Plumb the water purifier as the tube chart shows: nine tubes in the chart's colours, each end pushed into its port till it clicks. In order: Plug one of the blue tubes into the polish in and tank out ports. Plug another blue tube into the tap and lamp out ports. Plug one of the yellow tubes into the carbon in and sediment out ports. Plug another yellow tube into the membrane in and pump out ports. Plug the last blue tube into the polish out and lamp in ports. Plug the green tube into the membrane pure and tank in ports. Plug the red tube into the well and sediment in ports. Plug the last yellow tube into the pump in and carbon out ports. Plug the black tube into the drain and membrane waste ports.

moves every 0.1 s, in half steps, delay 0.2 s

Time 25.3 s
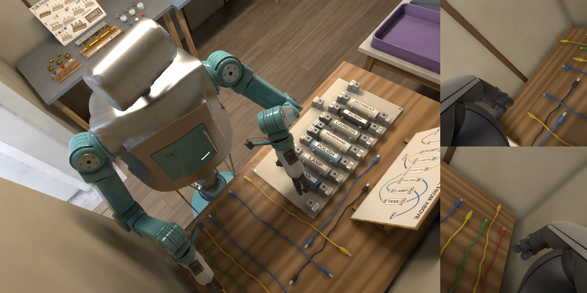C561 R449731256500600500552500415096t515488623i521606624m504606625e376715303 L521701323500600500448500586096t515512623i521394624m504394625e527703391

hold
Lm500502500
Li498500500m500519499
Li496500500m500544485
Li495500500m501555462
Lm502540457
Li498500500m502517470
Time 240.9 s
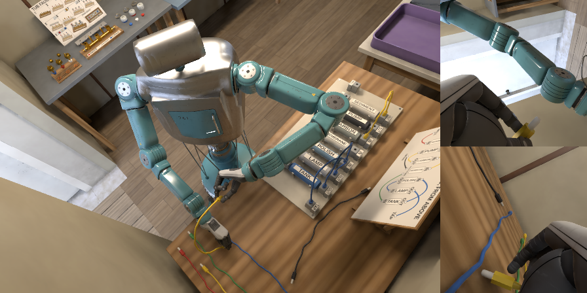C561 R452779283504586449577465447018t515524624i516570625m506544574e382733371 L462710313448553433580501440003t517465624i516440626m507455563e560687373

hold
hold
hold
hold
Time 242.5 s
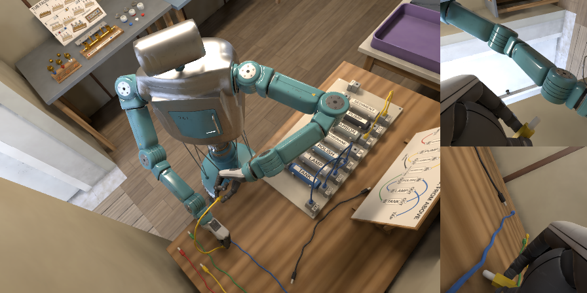C561 R452780283502586449578467447005t515531625i516559626m506544574e383731370 L462710313449553433580501440003t517465624i516440626m507455563e560687373

R496492501498496501500t502516495m500500497 L501508496500498500500
R492482501499492503500m500500497 L499518492500492500500
R480468504499488504500m500500497e449480479 L500534487500484500500
R466456513500482506500m500500497e426470474 L500548481500476500500
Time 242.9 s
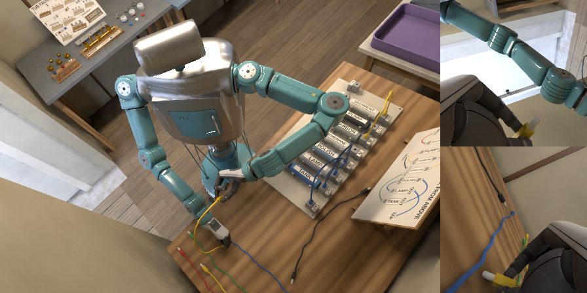C561 R452779283502586449579467448003t515533624i517558625m506544571e382731369 L462711312449553432580500440003t517465624i516440626m507455563e560687373

R453450522501476508500e410462475 L500560475502470499500
R446448527501472508500m500500497e406458483 L499566473503466501500
R444452529501472508500e411456487 L498564475501468502500
R445454531501474508500m500500497 L495558478501472502500
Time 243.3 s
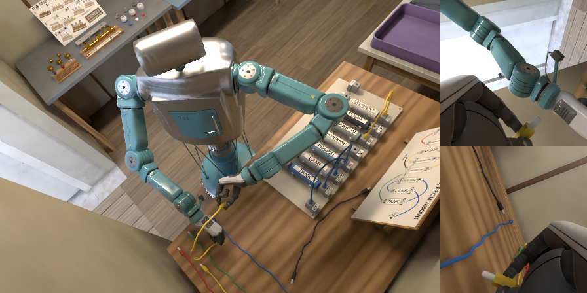C561 R446770285505586449586471459003t515533624i517558625m506544567e368726365 L462720308461554425589501454003t517465624i516440626m507455563e559688372

R445454531499474511500 L494560477500470500500e480574498
R444448534499470511500 L495566472500466500500e470600506
R446440535501468510500 L496572468501464502500e461606509
R455434536501468510500 L491572467501462502500e450602508
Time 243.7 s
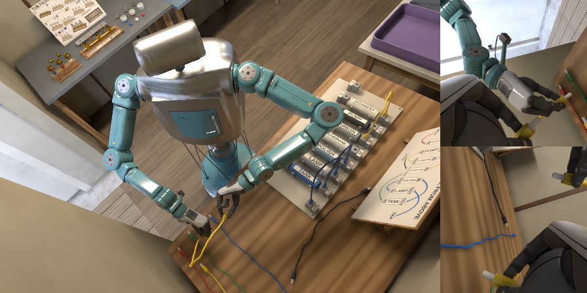C561 R434760292509586449595477477003t515533624i517558625m506544564e350716363 L462734302478554419597502475003t517465624i516440626m507455563e556697370

R470428537499468511500 L485572467500462500500
R487420536499468511500 L478568467500460500500
R497416537499468511500 L470566468502460499500t501482494i502517494
R502414537499468511500 L460564467502462499500
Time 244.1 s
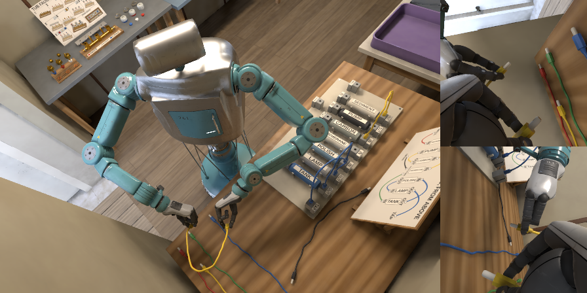C561 R425749299513586451599483497003t515533624i517558625m506544563e337702363 L461747296496555416600503498003t517465624i516440626m507455563e546718372

R504414537499468511500t503516495m500501499 L453562467500466500500
R508412535501468510500 L452560470500472500500
R511416534501470510500 L458560474500480500500
R512426530499474509500 L464556480500488500500
